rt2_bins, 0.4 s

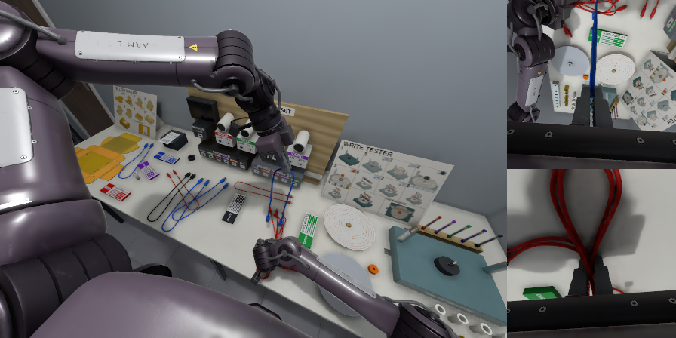R 384 60 18, 44 -4 -90, 8 100 0, 6. L 459 84 416, 3 -44 -90, 100 8 0, 3. Base. Head 24 46. Camera 129 34 746, 63 28 -72, 41 -91 0

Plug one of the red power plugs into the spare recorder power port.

0 128 128 128 128 128 128 241 128 128 128 128 128 128 255 128 128 128 128 128
